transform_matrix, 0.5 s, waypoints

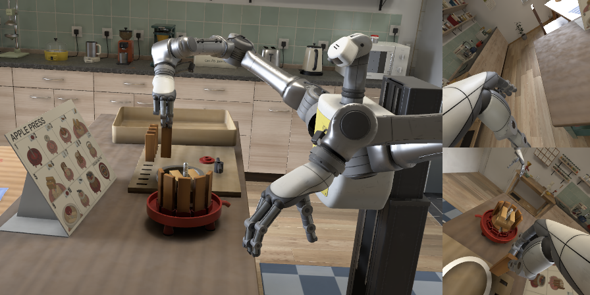R 589 -130 224, 1 0 -100, 1 100 0, 6, tips 17 39 134, 26 61 135, 7 61 135, -11 47 60. L 343 575 212, 0 0 -100, -94 -34 0, 104, tips 9 10 133, 25 -112 135, 6 -113 135, -11 -113 131. Camera 507 1340 625, -6 -95 -31, -100 4 6
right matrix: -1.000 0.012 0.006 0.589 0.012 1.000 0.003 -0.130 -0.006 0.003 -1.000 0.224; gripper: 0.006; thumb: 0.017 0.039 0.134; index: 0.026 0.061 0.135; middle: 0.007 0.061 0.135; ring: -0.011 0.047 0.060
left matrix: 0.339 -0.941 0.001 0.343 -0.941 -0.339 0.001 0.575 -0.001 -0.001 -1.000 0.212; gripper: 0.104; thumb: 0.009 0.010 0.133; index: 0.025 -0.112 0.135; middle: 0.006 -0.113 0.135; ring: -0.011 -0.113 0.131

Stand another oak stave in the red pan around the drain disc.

right matrix: -1.000 0.021 0.003 0.523 0.021 1.000 0.023 0.023 -0.002 0.023 -1.000 0.245; gripper: 0.000; thumb: 0.018 0.058 0.126; index: 0.024 0.052 0.132; middle: 0.006 0.052 0.131
left matrix: 0.339 -0.941 0.001 0.342 -0.941 -0.339 0.001 0.575 0.000 -0.001 -1.000 0.211
